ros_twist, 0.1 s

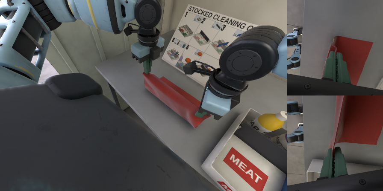R 417 15 959, 0 -1 -100, 98 20 -1, 2. L 461 267 962, 1 0 -100, 99 -16 1, 2. Base. Head 40 54. Camera 177 47 1279, 44 38 -81, 65 -76 0

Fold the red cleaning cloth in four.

right_twist: {linear: {x: -0.123, y: 0.016, z: -0.121}, angular: {x: -0.02, y: 0.02, z: 0.51}}
right_gripper: {position: 0.001}
left_twist: {linear: {x: -0.122, y: 0.015, z: -0.118}, angular: {x: 0.00, y: 0.00, z: 0.00}}
left_gripper: {position: 0.000}
cmd_vel: {linear: {x: 0.000, y: 0.000}, angular: {z: 0.00}}
head: {pan: 0.00, tilt: 0.00}
